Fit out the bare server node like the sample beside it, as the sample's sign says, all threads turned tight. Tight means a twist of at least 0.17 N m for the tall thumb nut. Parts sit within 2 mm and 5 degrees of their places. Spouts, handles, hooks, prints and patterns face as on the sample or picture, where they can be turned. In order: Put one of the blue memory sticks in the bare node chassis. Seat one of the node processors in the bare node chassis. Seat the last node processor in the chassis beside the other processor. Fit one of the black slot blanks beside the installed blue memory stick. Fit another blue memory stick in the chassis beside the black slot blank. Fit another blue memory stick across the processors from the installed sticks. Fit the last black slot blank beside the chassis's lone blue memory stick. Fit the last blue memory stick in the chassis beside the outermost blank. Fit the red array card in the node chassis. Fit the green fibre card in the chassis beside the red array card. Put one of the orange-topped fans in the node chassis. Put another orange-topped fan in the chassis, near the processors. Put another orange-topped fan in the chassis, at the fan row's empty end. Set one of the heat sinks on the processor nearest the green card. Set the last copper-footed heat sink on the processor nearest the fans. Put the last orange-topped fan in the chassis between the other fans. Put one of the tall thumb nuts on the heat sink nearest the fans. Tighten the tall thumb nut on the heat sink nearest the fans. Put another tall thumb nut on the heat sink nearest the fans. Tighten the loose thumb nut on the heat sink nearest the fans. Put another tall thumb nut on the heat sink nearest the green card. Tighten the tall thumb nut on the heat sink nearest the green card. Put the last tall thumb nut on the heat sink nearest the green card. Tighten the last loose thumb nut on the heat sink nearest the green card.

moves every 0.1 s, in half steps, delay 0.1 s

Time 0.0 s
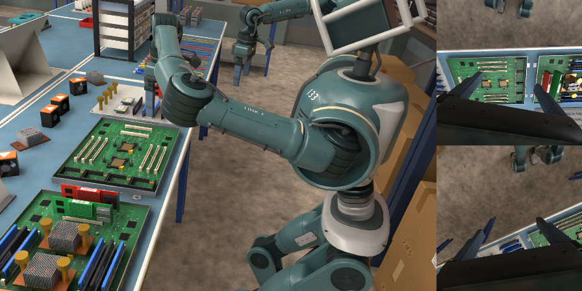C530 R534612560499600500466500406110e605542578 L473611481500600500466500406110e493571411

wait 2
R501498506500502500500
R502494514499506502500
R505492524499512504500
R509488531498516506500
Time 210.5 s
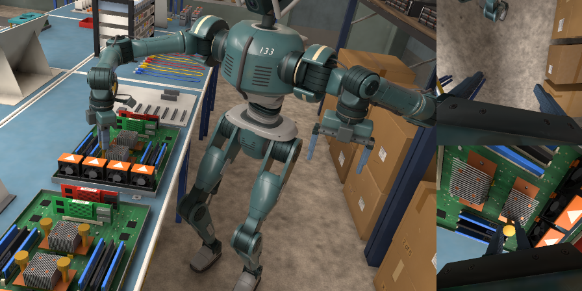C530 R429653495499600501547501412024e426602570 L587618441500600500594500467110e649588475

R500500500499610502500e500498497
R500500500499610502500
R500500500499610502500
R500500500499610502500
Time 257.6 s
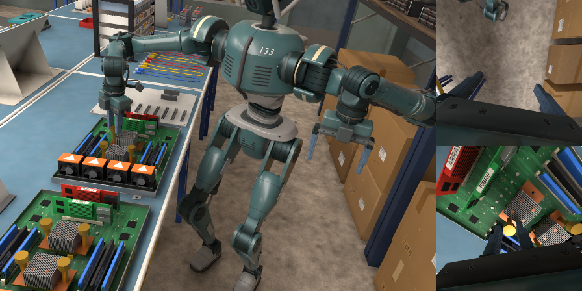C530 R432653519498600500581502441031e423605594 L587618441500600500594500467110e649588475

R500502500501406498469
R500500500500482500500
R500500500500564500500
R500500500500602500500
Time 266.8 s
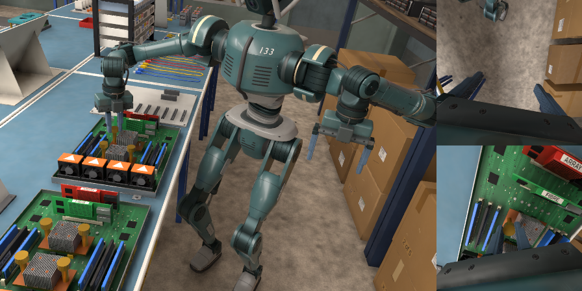C530 R432653519499600501589501546024e425614593 L587618441500600500594500466110e649588475

hold
hold
R500500500499454502510
R500500500500408500508
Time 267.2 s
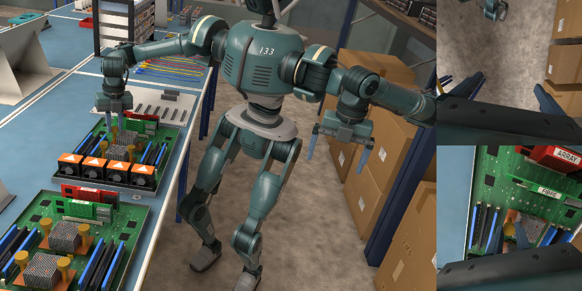C530 R432653519499600501589501547024e425614593 L587618441500600500594500466110e649588475

R500498500500392500500
R500500500500390500500
R500500500500390500500
R500500500500390500500
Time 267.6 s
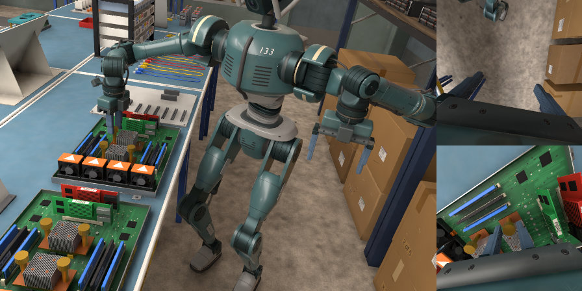C530 R432653519499600500517500599032e424612593 L587618441500600500594500466110e649588475

R500500500502390501500
R500500500502392501500
R500500500500392500500
R500500500500392500500
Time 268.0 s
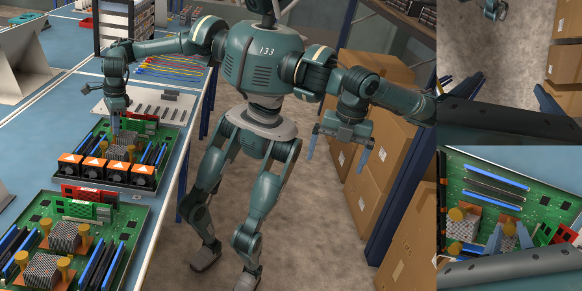C530 R432653519498600500439499579032e424610594 L587618441500600500594500467110e649588475

R500500500500390500500
R500500500503390500500e496486502
R500500500503392500500
R500500500500392500500
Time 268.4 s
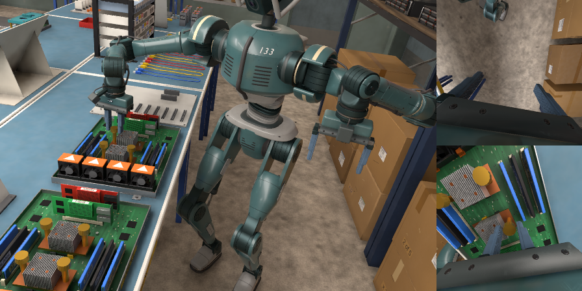C530 R432653519498600501400498508032e423608594 L587618441500600500594500467110e649588475

R500500500500390500500
R500500500500390500500
R500500500501390498500
R500500500503390500500
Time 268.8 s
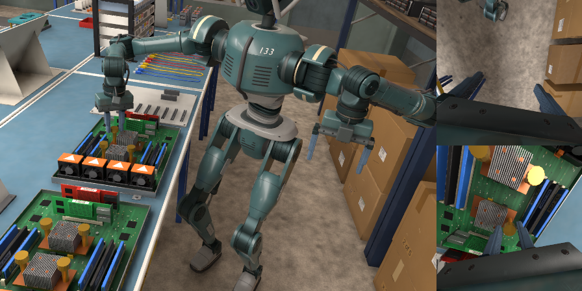C530 R432653519498600500420498440032e423607594 L587618441500600500594500467110e649588475

R500500500502392501500
R500500500500392500500
R500500500500390500500
R500500500503390500500
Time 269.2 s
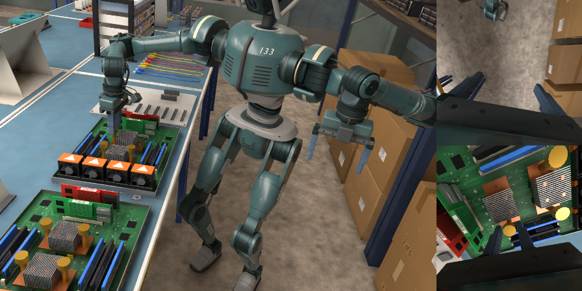C530 R432653519498600500490500401032e423606594 L587618441500600500594500466110e649588475

R500500500503390500500
R500500500500390500500
R500500500500392500500
R500500500503392500500
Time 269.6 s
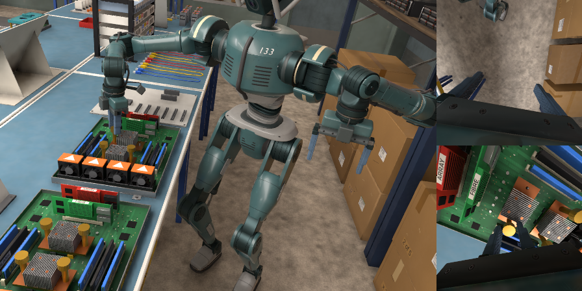C530 R432653519498600500574501433032e423605594 L587618441500600500594500466110e649588475

R500500500503390500500
R500500500500406500468e498488503
R499500502500484500500
R500500500500564500500
